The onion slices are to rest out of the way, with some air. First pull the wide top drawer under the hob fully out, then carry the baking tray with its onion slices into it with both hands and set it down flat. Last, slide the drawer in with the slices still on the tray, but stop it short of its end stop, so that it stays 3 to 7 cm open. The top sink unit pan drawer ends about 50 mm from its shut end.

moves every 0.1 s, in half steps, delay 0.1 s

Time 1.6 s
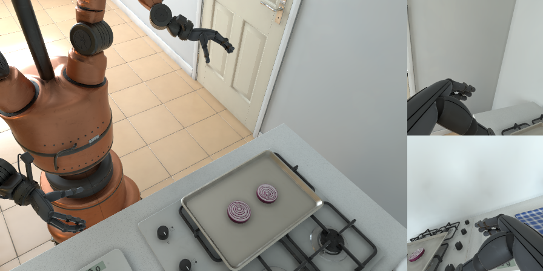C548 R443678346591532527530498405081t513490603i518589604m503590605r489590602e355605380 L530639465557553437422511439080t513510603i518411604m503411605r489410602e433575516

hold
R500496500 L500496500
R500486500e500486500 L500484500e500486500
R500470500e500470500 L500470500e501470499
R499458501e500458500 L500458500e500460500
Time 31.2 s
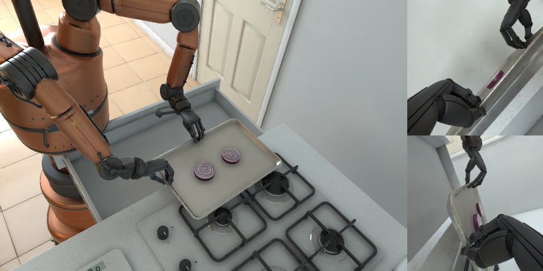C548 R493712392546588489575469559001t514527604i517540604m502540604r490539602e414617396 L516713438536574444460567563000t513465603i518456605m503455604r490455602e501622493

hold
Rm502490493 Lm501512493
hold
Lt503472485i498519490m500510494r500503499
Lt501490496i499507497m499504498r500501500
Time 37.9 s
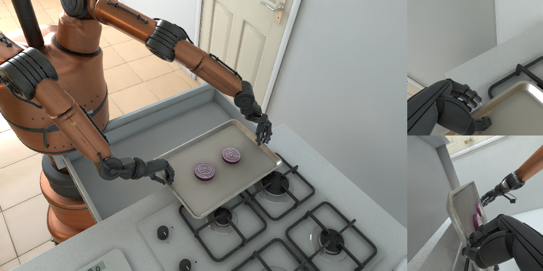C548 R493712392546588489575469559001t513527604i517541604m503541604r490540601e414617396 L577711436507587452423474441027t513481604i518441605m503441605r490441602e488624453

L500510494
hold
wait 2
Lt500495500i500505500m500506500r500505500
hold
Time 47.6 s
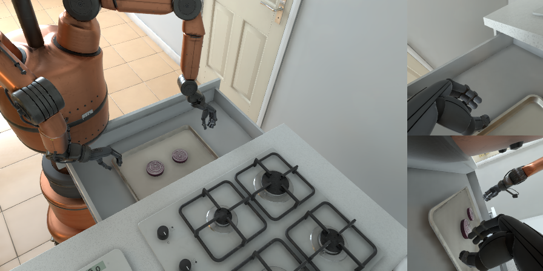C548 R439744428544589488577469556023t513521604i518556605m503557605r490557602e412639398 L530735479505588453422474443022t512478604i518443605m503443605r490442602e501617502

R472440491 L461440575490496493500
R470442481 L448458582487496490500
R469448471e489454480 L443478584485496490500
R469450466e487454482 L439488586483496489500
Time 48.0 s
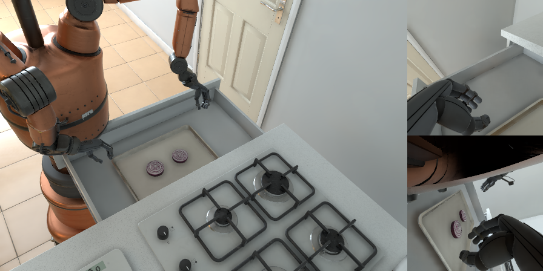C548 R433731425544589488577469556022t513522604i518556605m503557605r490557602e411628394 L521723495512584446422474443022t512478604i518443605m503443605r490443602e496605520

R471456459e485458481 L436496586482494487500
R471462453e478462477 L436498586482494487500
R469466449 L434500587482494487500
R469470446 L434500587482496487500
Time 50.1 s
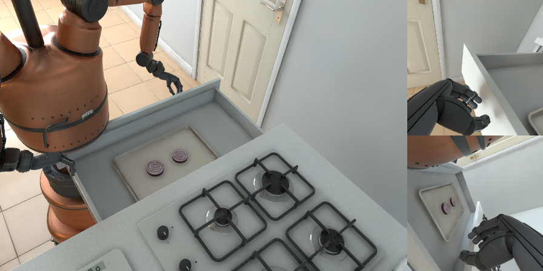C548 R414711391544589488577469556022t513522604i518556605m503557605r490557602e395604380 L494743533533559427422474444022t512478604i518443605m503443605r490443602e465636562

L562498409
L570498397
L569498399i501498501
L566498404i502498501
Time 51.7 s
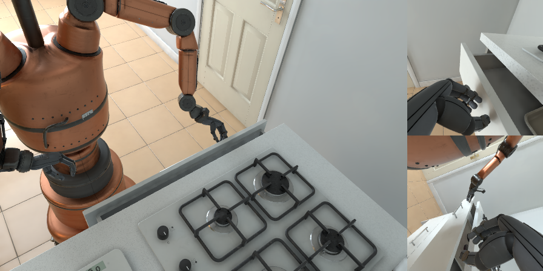C548 R414711391544589488577469556022t513522604i518556605m503557605r490557602e395604380 L545743462533559427422474443022t512478604i518442606m503443605r490443602e495643515

L534496449i501502500
L529496458
L523498469
L516498476i500502500
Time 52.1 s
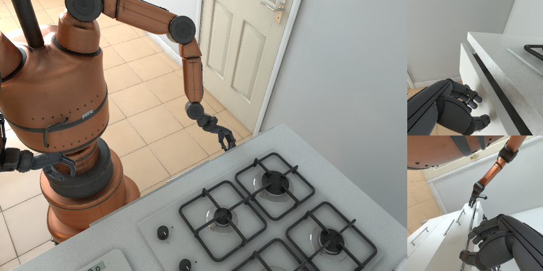C548 R414711391544589488577469556022t513522604i518556605m503557605r490557602e395604380 L552742452533559427422474443022t512478604i518442605m503443605r490443602e496645506

L509498486
Li500502499
Li500503499
hold
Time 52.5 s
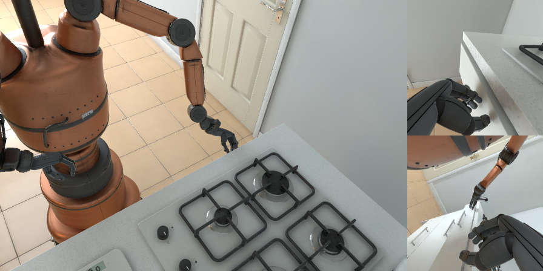C548 R414711391544589488577469556022t513522604i518556605m503557605r490557602e395604380 L554742449534559427422474443022t512478604i518443605m503443605r490443602e496646503

L500496500
L491488511
L480478528i500501500
L467466549i500499500e504462555
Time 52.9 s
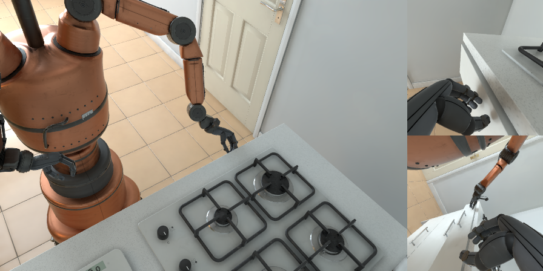C548 R414711391544589488577469556022t513522604i518556605m503557605r490557602e395604380 L553741451533559427422474443021t512478604i518445605m503443605r490443602e496644504

L459456560e499452571
L456452563500502500500i500498501
L459456558
L467466546
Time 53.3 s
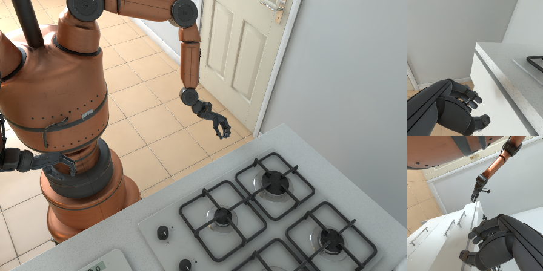C548 R414711391544589488577469556022t513522604i518556605m503557605r490557602e395604380 L545731463533559427422474444022t512478604i518444605m503443605r490443602e497635517

L477474534
L489486517
hold
hold
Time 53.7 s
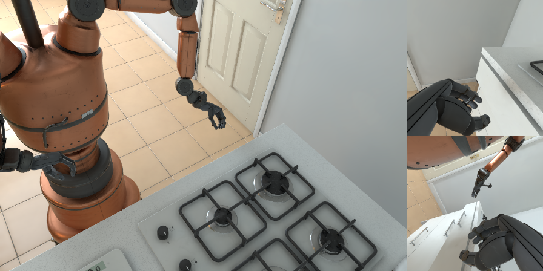C548 R414711391544589488577469556022t513522604i518556605m503557605r490557602e395604380 L540727469533559427421474444022t512478604i518443606m503443605r490443602e496628524

L499500499
hold
hold
L500500500
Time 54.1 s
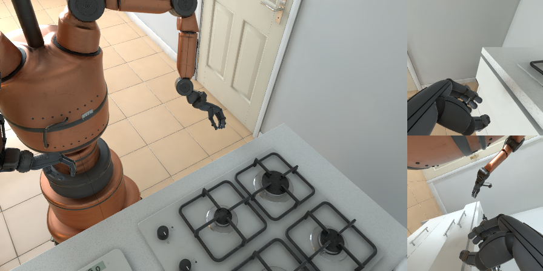C548 R414711391544589488577469556022t513522604i518556605m503557605r490557602e395604380 L540727469533559427421474444022t512478604i518443606m503443605r490443602e495628524

hold
hold
hold
hold
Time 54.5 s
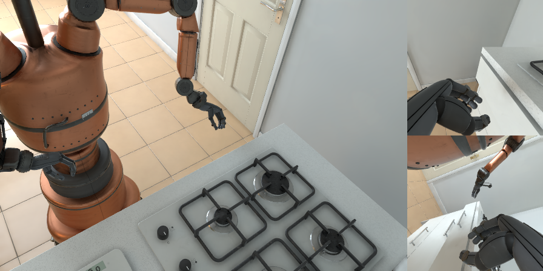C548 R414711391544589488577469556022t513522604i518556605m503557605r490557602e395604380 L540727469533559427421474444022t512478604i518443606m503443605r490443602e495628524

done
